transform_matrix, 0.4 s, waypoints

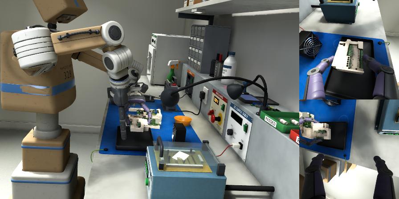R 345 -370 150, 12 38 -92, 6 -92 -38, 126, tips 0 -74 146, 0 74 147. L 412 -162 75, 16 -74 -65, -98 -21 0, 68, tips 0 42 146, 0 -42 147. Camera 335 -1300 469, 10 96 -25, 99 -8 8
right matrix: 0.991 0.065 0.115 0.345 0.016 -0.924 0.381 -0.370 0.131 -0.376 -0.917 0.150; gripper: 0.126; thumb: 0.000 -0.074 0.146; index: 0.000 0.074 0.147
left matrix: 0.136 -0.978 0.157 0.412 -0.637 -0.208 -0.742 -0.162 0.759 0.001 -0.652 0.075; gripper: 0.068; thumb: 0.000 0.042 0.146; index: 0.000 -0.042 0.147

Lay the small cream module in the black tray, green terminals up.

right matrix: 0.991 0.065 0.115 0.346 0.016 -0.924 0.382 -0.370 0.131 -0.376 -0.917 0.150
left matrix: 0.137 -0.977 0.163 0.399 -0.632 -0.213 -0.745 -0.206 0.762 -0.001 -0.647 0.064; gripper: 0.052; thumb: 0.000 0.024 0.143; index: 0.000 -0.017 0.142
